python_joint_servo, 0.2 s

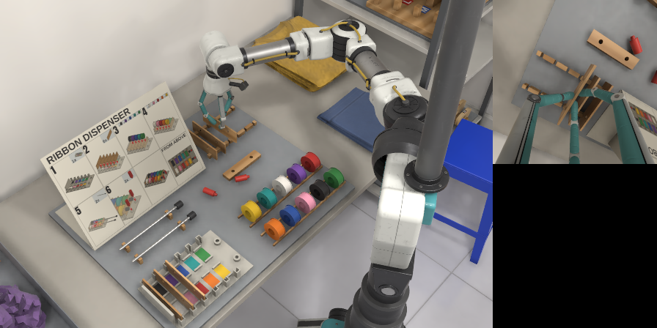R joints 78 64 -78 98 83 -89 -28, 581 -426 86, 0 0 -100, 48 88 0, 12, tips 0 -7 199, 13 6 199, -14 6 199. Torso joints 328. Base. Camera 121 876 1449, 18 -64 -75, -96 -27 0
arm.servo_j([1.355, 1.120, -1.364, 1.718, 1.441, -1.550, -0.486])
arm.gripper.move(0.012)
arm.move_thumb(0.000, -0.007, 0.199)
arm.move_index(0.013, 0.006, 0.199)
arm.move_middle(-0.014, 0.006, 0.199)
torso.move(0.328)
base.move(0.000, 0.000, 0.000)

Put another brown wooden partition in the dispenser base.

arm.servo_j([1.378, 1.167, -1.381, 1.921, 1.461, -1.570, -0.328])
arm.gripper.move(0.000)
arm.move_thumb(0.000, 0.002, 0.196)
arm.move_index(0.011, 0.000, 0.197)
arm.move_middle(-0.012, 0.000, 0.198)
torso.move(0.327)
